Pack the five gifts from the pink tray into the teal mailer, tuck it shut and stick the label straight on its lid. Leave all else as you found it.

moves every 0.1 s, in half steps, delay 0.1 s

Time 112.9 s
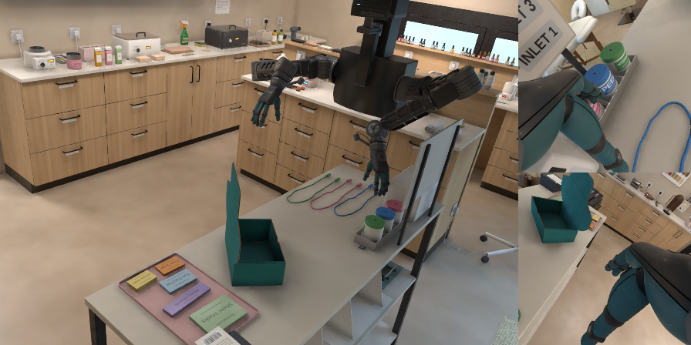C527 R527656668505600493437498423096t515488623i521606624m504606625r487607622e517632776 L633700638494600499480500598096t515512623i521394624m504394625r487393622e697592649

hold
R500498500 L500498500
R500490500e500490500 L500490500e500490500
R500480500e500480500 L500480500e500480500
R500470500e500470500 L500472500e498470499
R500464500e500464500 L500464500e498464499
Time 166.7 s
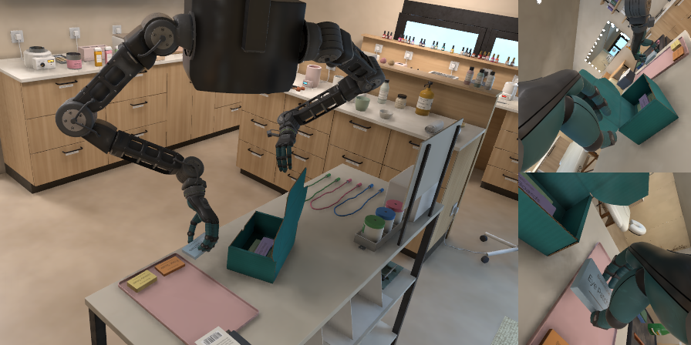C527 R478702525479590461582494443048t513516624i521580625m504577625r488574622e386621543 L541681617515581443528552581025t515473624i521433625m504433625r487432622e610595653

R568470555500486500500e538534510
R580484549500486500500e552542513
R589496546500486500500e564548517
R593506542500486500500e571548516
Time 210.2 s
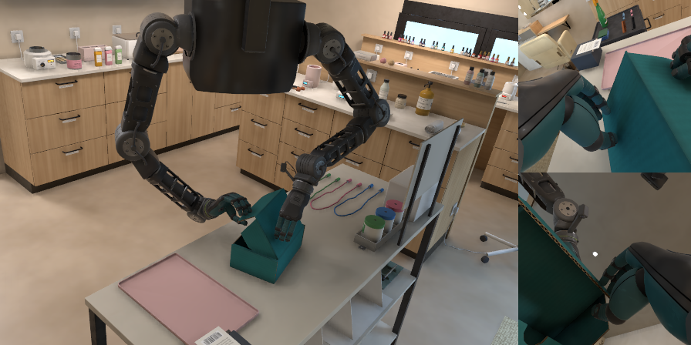C527 R510691546568515428514401493032t515524624i521573625m503570625r488569621e418641559 L537694532487599502531502595029t515475625i521431626m504431625r488431621e611621619

R495518497515478518500t500495500i499505499m501507499r500505500 L495504502
R495518497515478518500t500495500i500503499m501506499r500504500 L494504503499500497500
R497518496517478519500i500501500 L493504505497500496500
R497518496519478520500i500498501m501502500r500502500 L493506505497500496500t503501500
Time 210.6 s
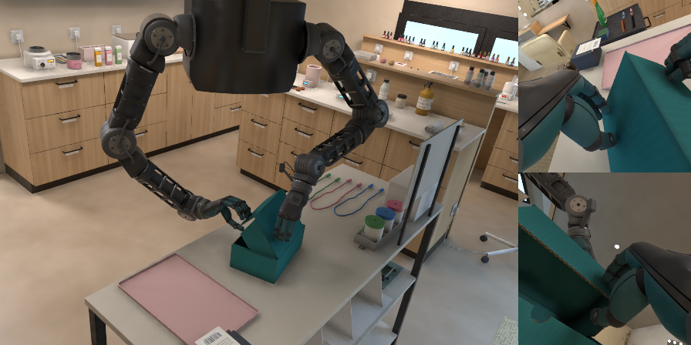C527 R509696546575531442528405486048t515518624i519582624m504580625r488576621e410638552 L537694532489599502531502595029t513475625i521431626m504431625r488431621e610621619

R497516496519478520500i501496501m500499501 L493506505497500496500
R499514497518480517500i501495501m499497501 L493506505
R501510498512488511500i501494501 L495504504499500497500t504501500
Ri501494501m500497500
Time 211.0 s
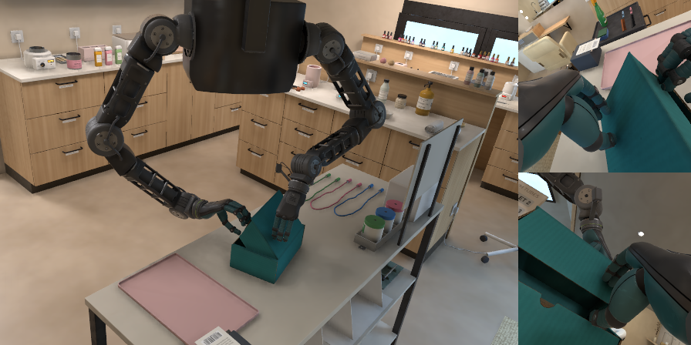C527 R508700546578548460543412479049t515517624i519582625m504580625r488578621e403633545 L536695533492600500531503595029t513476625i521431626m504431625r488431621e609623620

Ri502495501 Lt505501500
hold
Ri501498500 L496502503t505503500i500498500m500498500r500498500
R498508504502500505500 L494506503498500499500t505504500
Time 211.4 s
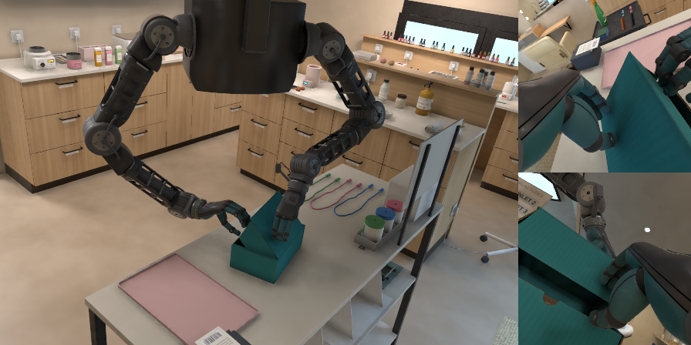C527 R508700546578550462545413478045t515517624i521576626m504577625r488578621e402633544 L536695533493600500532503595029t514475624i521431626m504431625r488431621e608623621

R494518506506500510500 L491508509497500496500
R492522510505502512500 L490510510497500496500t505504500
R493520508504502509500i500501500 L491510509498500495500t505504501
R495520504504500509500i500502500 L491512509498500495500
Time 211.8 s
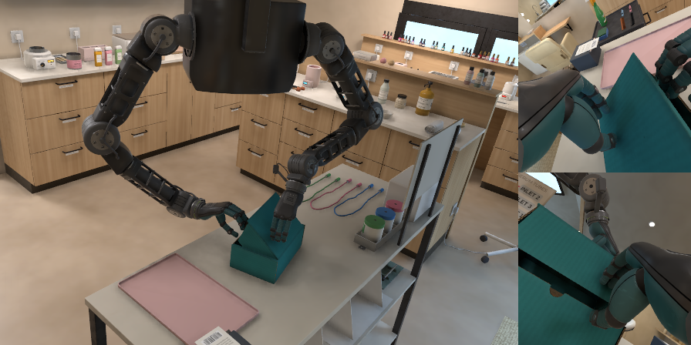C527 R507703547575555464550417476044t515517624i521574625m504577625r488578621e401633545 L535696534495600498532504595032t515476623i521429626m504429625r488429621e607624622

R496518503503500506500i500503500 L489512508
R497520501502502505500 L491512509499500497500t505504501
R497520501503500504500t500501500r500499500 L491512509t505505501
R492518502i500503500m499500500 L491514509
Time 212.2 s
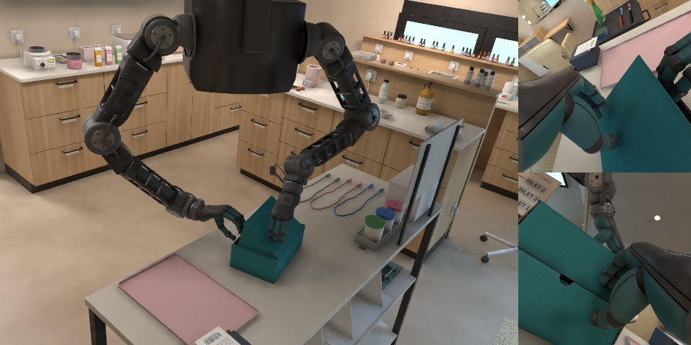C527 R505708548572560465554420474044t515517624i521575625m504576625r488578621e401633546 L534698534498600497532504595032t515476624i521429626m504429625r488429621e604625623

R485512506501500503500i500501500r500497500 L492514507
R475504512t500506500i500497500m500499500 L492514507
R468494517t501513498i500493499m500497499 L492516507t505506502
R467490518t501520496i499489498m500494499 L493516508
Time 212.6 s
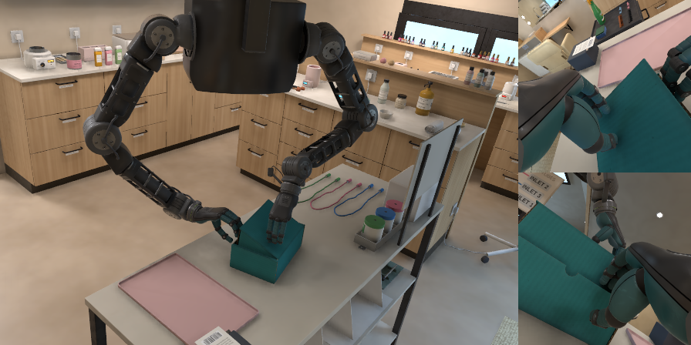C527 R502710549571562465555421473042t515518624i521574625m504576625r488575621e401633546 L532699535499600497532504595033t515477624i521429626m504429625r488429621e603626623

R468486517t499497501i500503501m500500501 L496516507
R474484513t499490502 L496516507
R478482511 L495516504t502504500
R484478509i500502500 L495516504t501504500
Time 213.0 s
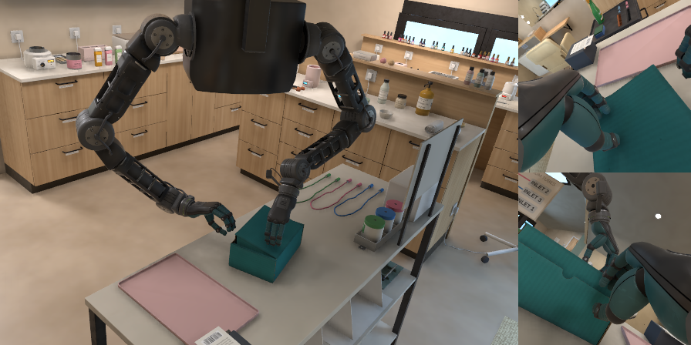C527 R496708553571562465556421473034t515524624i521572625m504574625r488575621e396630547 L531702535499600497532504595034t517478625i521429626m504429625r488429621e601627623

R486476508 L497516505
R487478507 L497516505t501503500
R490476506 L498516504t501502500
R494470503 Lt500502500
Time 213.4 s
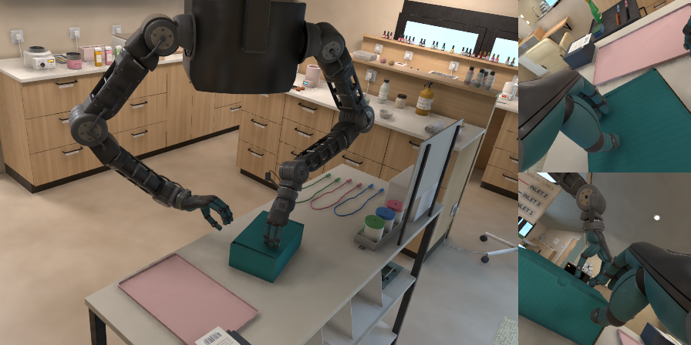C527 R493703554571562465556421473040t515520625i521574626m504574626r488575621e391627546 L531704536498600497532504595035t517479625i521429626m504429625r488429621e600628623

R497464501 L500502504
R500460500 L501488503
R500458500 L500472500t500501501e513492498
R500458500 L501464498t499498500e515490497
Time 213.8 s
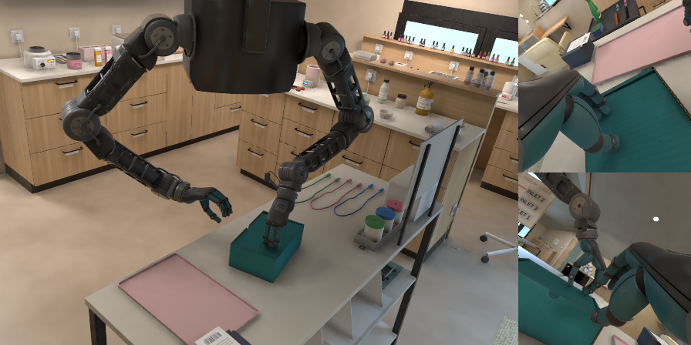C527 R492695555570562465556421473040t515519625i521574626m504574626r488575621e387623545 L530704536498600497532503595036t516480624i521429626m504429625r488429621e600628624

R500462500 L500464500
R500476500 L499478502
L500492500
hold
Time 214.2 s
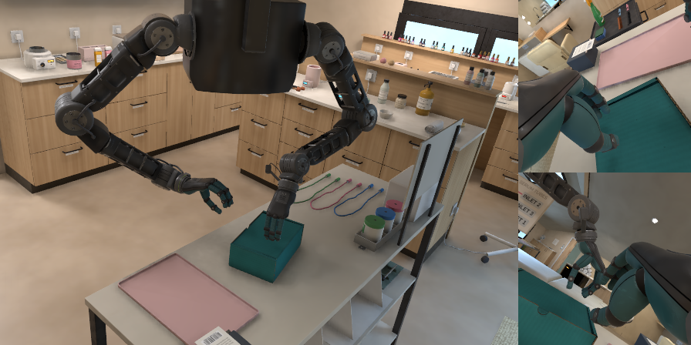C527 R492688555570562465556421473040t515519625i521574626m504574626r488575621e383619544 L530697536498600497532504595034t516478625i521429626m504429625r488429621e603626623

hold
R510500482497502505500 L539496521502500496500m500499500r500499500
R522500460493506512500t500501500i500499500m500499500r500499500 L576490544503500495500i500499500
R537500433492508518500 L595488555504502493500
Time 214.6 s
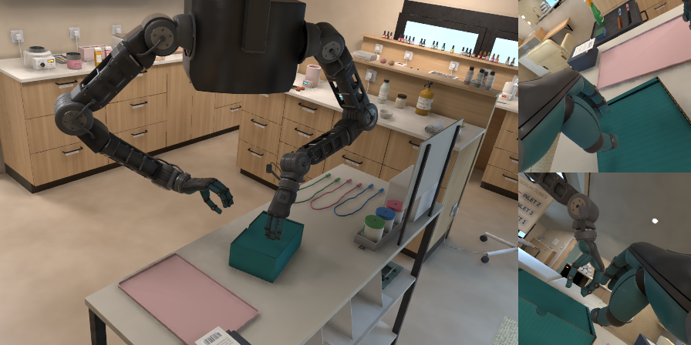C527 R492688553569563464557422473040t515519625i521574626m504574626r488575621e383619544 L533697538499600497532503595034t516478625i521429626m504429625r488428621e605624625

R538496414491510525500t500502500r500498500 L591488555504502493500t499501500r500499500
R535490403493510526500t500501500i500499500m500499500r500499500 L590488552504500493500
R532486404497508526500t500502500i500499500r500499500 L585488549504500493500
R530480400503506524500t500501500i500499500m500498500r500499500 L552492531
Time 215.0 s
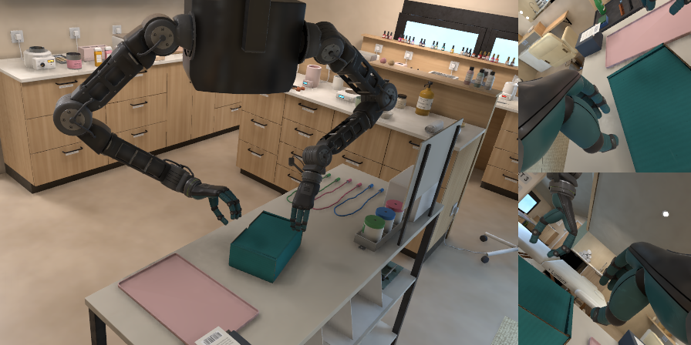C527 R499687535555571456567431473037t515521625i521573625m504573626r488573621e384619542 L554694550504600500533499595035t515479625i521428626m504428625r488427621e619606630

R526474398506502522500m500499500 L518498510
R519470399511498517500t500501500i500499500m500499500r500499500e504480452
R517468398515494515500r500498500e504470438
R516470397518490510500t500506499i500497499m500498499r500499500e506466435
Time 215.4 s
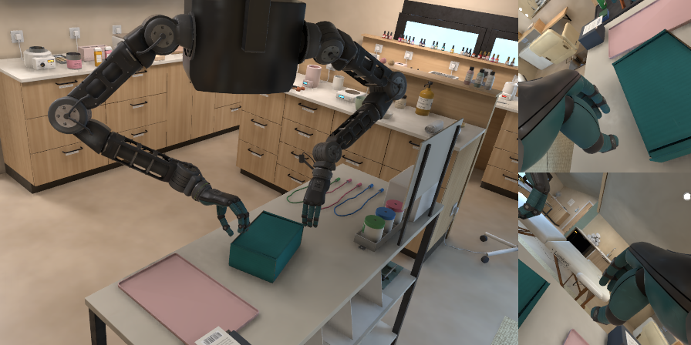C527 R504683514542581459577444469035t515522625i521572625m504572626r488572621e384616535 L561694554506600501533497594036t515479625i521428626m504428625r488427621e624598631

R513476398520488502500t500501500i500499500m500499500r500498500e509466439
R510486394519492494500t500505499i500497500m500498500r500499500e512478457
R507496396516496488500t500499500i500499500m500498500r500499500e516502484
R502508421510500485500t500504499i500498499r500499500
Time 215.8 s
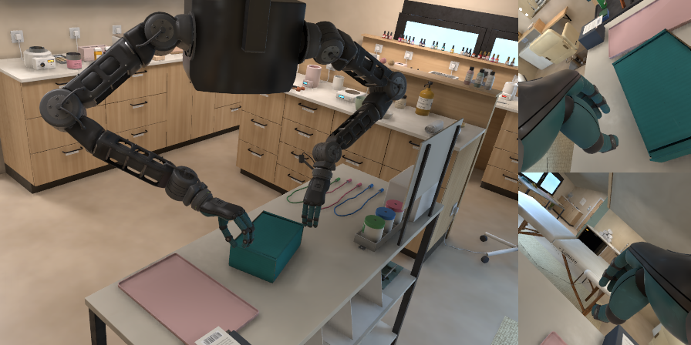C527 R507678491543586473581450468030t515525624i521570625m504570625r488570621e386610522 L561693553506600501533497594036t515479625i521428626m504428625r488427621e624598631

R496516445505502487500t500498500i500499500
R495520456501506489500i500500501
R491522454500508488500t500498501i500500501r500499500
R482530449497510485500t500502500m500499500e565586611
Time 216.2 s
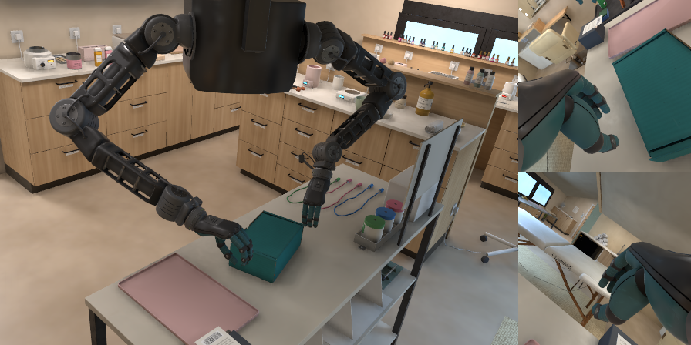C527 R508681477551583477575444465028t515526624i521568625m504569625r488569621e390620532 L561694554506600501533497594036t515479625i521428626m504428625r488427621e624598631

R472542443493514480500t500501500e585578604
R464546437489518478500t500503499i500497499m500499500r500499500e600566585
R454552438486522476500t500500501i500499499e607552563
R446558445483524477500t500501500i500498500r500499500e603538536
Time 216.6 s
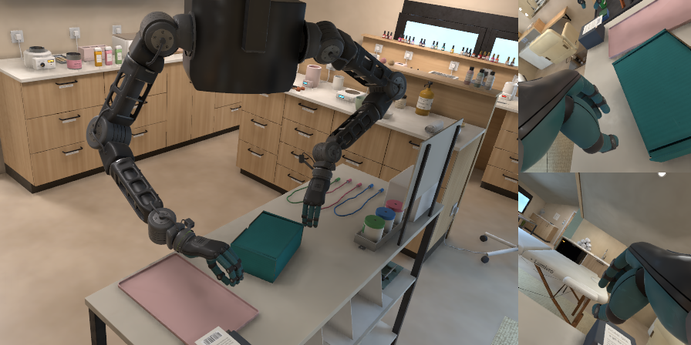C527 R502689465559574469564433461026t515527624i521568625m504568625r488568621e408637553 L561694554506600501533497594036t515479625i521428626m504428625r488427621e624599631

R439558453481526480500t500505499i500497500m500499500e592524512
R443552462483524486500t500502499i500501500m500499500r500499500e573514492
R454540472485520490500t500499500i500501500
R469526481490514492500
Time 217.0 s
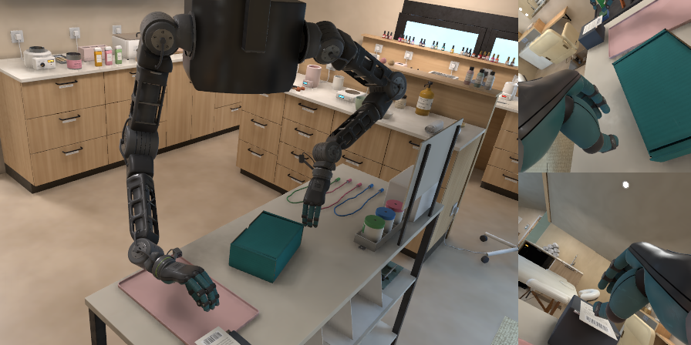C527 R490701455562560450546420461021t515530623i521565625m504567625r488567621e427643557 L561693554506600501533497594036t515479625i521428626m504428625r488427621e624598631

R487512491
hold
R500502500
hold
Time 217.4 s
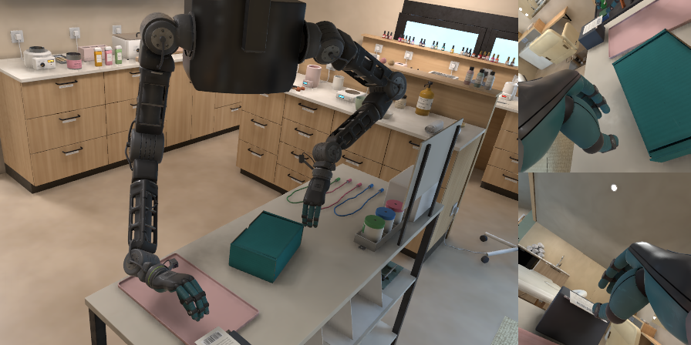C527 R486704452561556444540417462024t515528624i521567625m504567625r488567621e431643554 L561694554506600501533497594036t515479625i521428626m504428625r488427621e624599631

hold
R513512484r500499500
R525526471t500504500i500497500m500499500r500498500
R533528461t500500501i500499500m500500501
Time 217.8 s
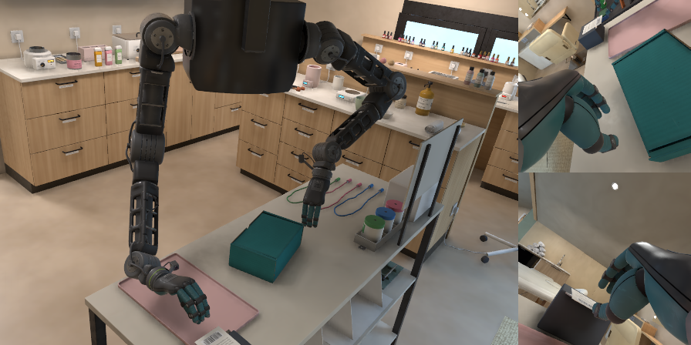C527 R488706450561556444541417462024t515528624i521567625m504567625r488566621e432643552 L561694554506600501533497594036t515479625i521428626m504428625r488427621e624598631

R530528466t500504499i500497499m500499499r500496500
R526524473t500503500i500496500m500495500
R521518479t500503499i500498500m500499500
R510510490t500501501i500498501m500497501
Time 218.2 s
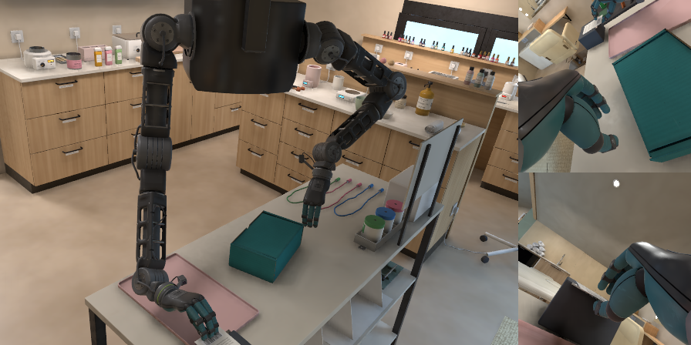C527 R494712443561556444540417462017t515531624i521563625m504564625r488562621e441639535 L561694553506600501533497594036t515479625i521428626m504428625r488427621e624599631

Rt500501500i500499500m500499500
Rt500506499i500497499m500498499
Rt500502500i500498500r500494500
Rt500504499i500497500m500498500
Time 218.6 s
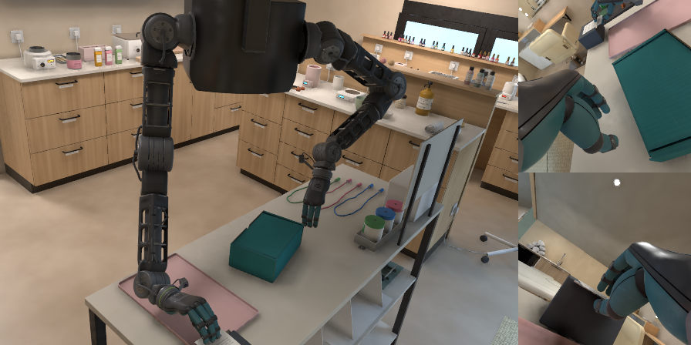C527 R495713443561556444541417462011t516535624i521560625m504562625r488562621e443638531 L561694554506600501533497594036t515479625i521428626m504428625r488427621e624599631

Rt499501501i500497501m500496501
Rt499502501i500496500r500496500
Rt500502501i500495500m500495500r500496500
Rt500504500i500494500m500494500r500496500
